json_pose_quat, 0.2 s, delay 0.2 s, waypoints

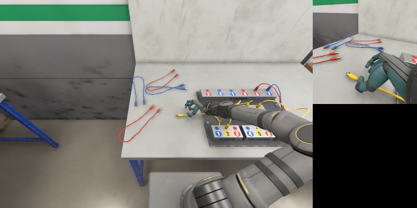R 483 -2 34, -6 65 -75, 100 9 0, 18, tips 14 18 90, 14 61 91, 5 37 62. Base. Head 0 50. Camera 17 158 652, 64 0 -77, 0 -100 0
{"arm": {"position": [0.483, -0.002, 0.034], "rotation": [0.259, -0.632, -0.691, -0.236], "gripper": 0.018, "thumb": [0.014, 0.018, 0.090], "index": [0.014, 0.061, 0.091], "middle": [0.005, 0.037, 0.062]}, "base": [0.000, 0.000, 0.000], "head": [0.001, 0.873]}

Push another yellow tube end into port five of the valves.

{"arm": {"position": [0.482, 0.009, 0.028], "rotation": [0.240, -0.655, -0.679, -0.229], "gripper": 0.019}, "base": [0.000, 0.001, 0.000]}
